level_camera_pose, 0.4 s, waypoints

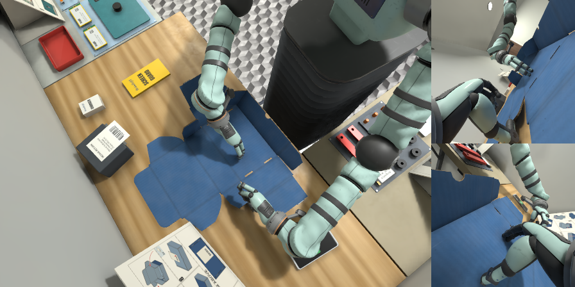R 12 828 276, 0 100 -2, 57 -2 -82, 76, tips 13 -5 104, 18 83 105, 4 83 105. L 40 811 110, -57 76 32, 47 62 -63, 32, tips 12 -8 91, 13 -69 91, 5 -36 63. Base. Camera 841, -5 95 32, 100 5 0
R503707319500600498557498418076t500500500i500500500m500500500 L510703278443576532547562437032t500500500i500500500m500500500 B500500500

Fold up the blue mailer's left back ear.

R503710320500600500557500418080t503500500m498515499 L507698280443575534547564439027t503495499 B500500499
